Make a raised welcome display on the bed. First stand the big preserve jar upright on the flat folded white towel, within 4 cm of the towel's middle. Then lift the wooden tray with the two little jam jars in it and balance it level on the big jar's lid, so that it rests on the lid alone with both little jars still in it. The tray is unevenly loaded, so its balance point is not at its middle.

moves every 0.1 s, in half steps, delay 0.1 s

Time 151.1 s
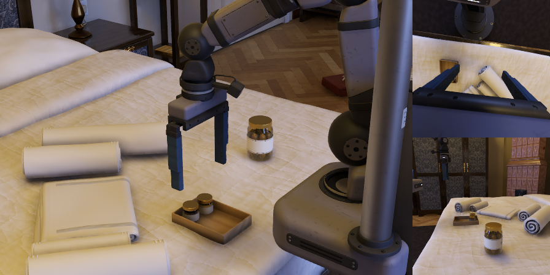C525 R496666561500600501437500422128e564564545

hold
R503504515500504503500
R512510540501512506500
R519518566501520508500
R525522588504526511496
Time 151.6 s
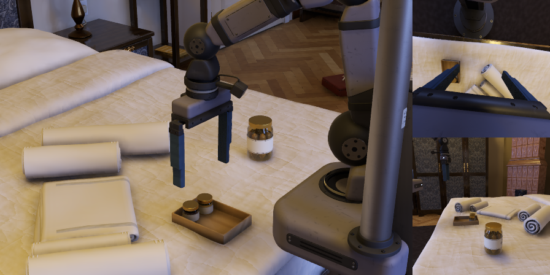C525 R498669569496600501431498427128e566564546

R528524601507528511500
R529526602509528512495
R529526602510528510500
R530526605513528510500
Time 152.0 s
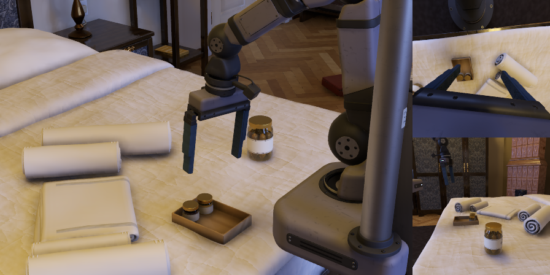C525 R504674591488599507418494443123e566564548

R531526606513526510500
R531526606512522507497
R531526606513520506500
R530526605515520507500
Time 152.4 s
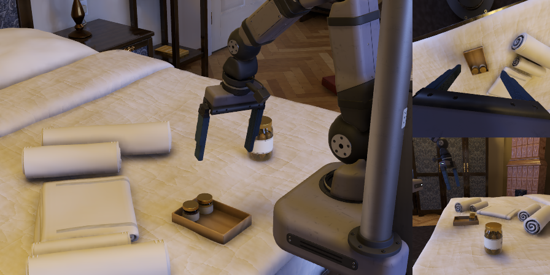C525 R511680613484597517410493458120e562565554

R531524606515518507500
R531524606515516504500
R531526606515514504500
R531524606515514504496
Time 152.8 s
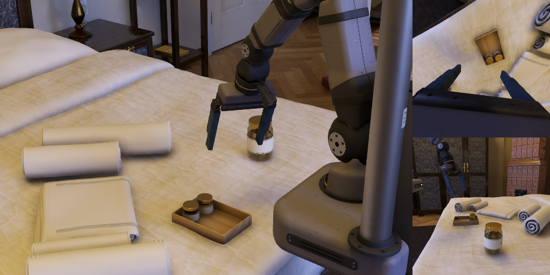C525 R518685636483594528406492468120e559568565

R531524606516512502500
R531524606516510502500
R531524606516508502500
R533524607517508501497
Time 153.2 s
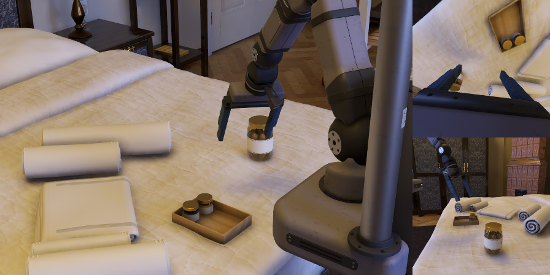C525 R525690658483590539403493475116e557574579

R532526604516508500500
R532526604516506500500
R531524606516504500500
R531524606516504500500
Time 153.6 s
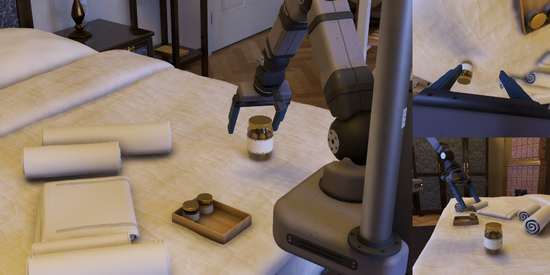C525 R532696680485586549402496479113e558583592

R532524604517504498500
R532524602517504498497
R526518584514502498500
R517512559510500497500
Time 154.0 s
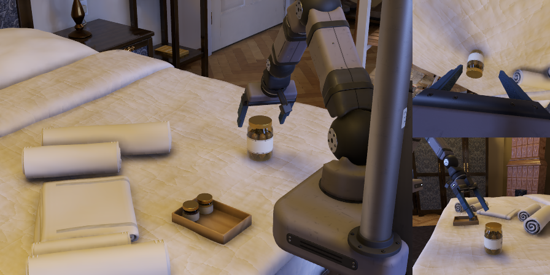C525 R539700701488580558402499481110e559594603

R510506533
R503504515503500500500
hold
R500500500
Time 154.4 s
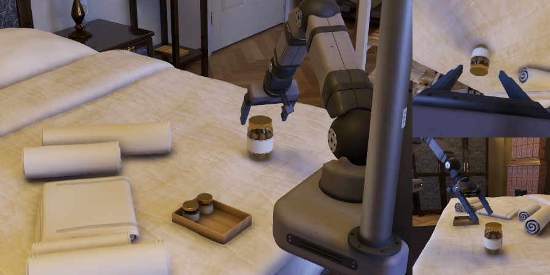C525 R540701706488579560402500481110e560597605

hold
hold
R500504503
R500518513
R500536523500502500500
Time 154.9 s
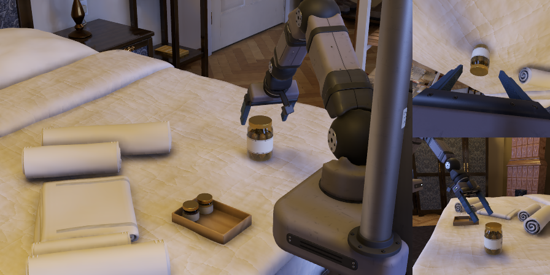C525 R540703707488579560402500481110e559598606

R497554536
R495566545
R494570546
R494566543
